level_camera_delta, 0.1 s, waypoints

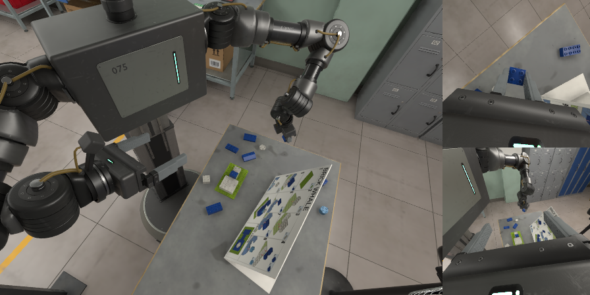R -116 386 265, 63 31 71, 77 -22 -60, 110. L 320 786 616, 36 93 9, 25 0 -97, 31. Base. Camera 1715, 2 82 57, 100 -3 0

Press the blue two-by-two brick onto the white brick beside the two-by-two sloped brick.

R500500500 L505489474500529500470 B500500500
